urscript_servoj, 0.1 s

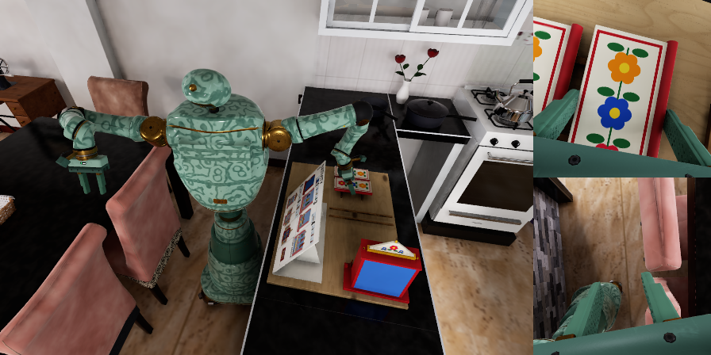R joints 55 99 -22 136 -114 112 5, 310 -382 365, 33 0 -94, 0 -100 0, 46. L joints 14 111 -126 116 -38 -49 -134, -86 616 55, 9 42 -90, 99 -14 4, 98. Torso joints 444. Base. Camera 980 252 1071, -73 -5 -68, -6 100 -1
servoj([0.9515, 1.7258, -0.3849, 2.3687, -1.9906, 1.9593, 0.0893]) # right
rq_move(149) # right
servoj([0.2498, 1.9427, -2.1982, 2.0191, -0.6582, -0.8507, -2.3325]) # left
rq_move(28) # left
set_torso([0.444])
set_base([0.000, 0.000, 0.0000])

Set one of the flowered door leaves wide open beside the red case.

servoj([0.9509, 1.7248, -0.3838, 2.3686, -1.9911, 1.9605, 0.0892]) # right
servoj([0.2420, 1.9638, -2.1919, 2.0316, -0.6741, -0.8427, -2.3288]) # left
rq_move(56) # left
set_base([0.000, 0.000, 0.0001])
